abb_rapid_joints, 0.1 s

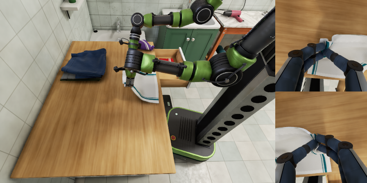R joints -17 25 60 41 -77 80, 618 13 971, 19 6 -98, 27 -96 0, 0, tips 0 -16 144, 12 -2 145, -12 -1 144. L joints 7 7 87 38 -80 99, 555 213 971, 10 3 -99, 34 -94 0, 0, tips 0 13 144, 12 0 145, -12 -1 146. Torso joints 833. Base. Camera 380 705 1564, 15 -60 -78, -96 -28 3
T_ROB_R: MoveAbsJ [-16.5,25.4,60.5,41.2,-77.5,80.3], vmax, fine, tool0;
T_ROB_R: g_MoveTo 0.0;
T_ROB_R: Set_thumb [0.0,-16.4,144.0];
T_ROB_R: Set_index [11.5,-1.8,145.0];
T_ROB_R: Set_middle [-11.5,-1.3,144.0];
T_ROB_L: MoveAbsJ [6.8,7.2,86.8,38.3,-80.1,98.6], vmax, fine, tool0;
T_ROB_L: g_MoveTo 0.0;
T_ROB_L: Set_thumb [0.0,12.5,144.0];
T_ROB_L: Set_index [11.5,-0.4,145.5];
T_ROB_L: Set_middle [-11.5,-0.7,146.3];
Set_torso [833.4];
Set_base [0.0,0.0,0.0];

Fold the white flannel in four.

T_ROB_R: MoveAbsJ [-16.6,25.5,60.3,41.2,-77.2,80.1], vmax, fine, tool0;
T_ROB_R: Set_thumb [0.0,3.4,134.7];
T_ROB_R: Set_index [11.5,-16.2,137.0];
T_ROB_R: Set_middle [-11.5,-13.1,137.5];
T_ROB_L: MoveAbsJ [6.7,7.3,86.7,38.1,-79.8,98.5], vmax, fine, tool0;
T_ROB_L: g_MoveTo 0.2;
T_ROB_L: Set_thumb [0.0,-8.1,133.4];
T_ROB_L: Set_index [11.5,14.6,137.1];
T_ROB_L: Set_middle [-11.5,17.3,136.5];
Set_base [-0.2,-0.1,0.0];
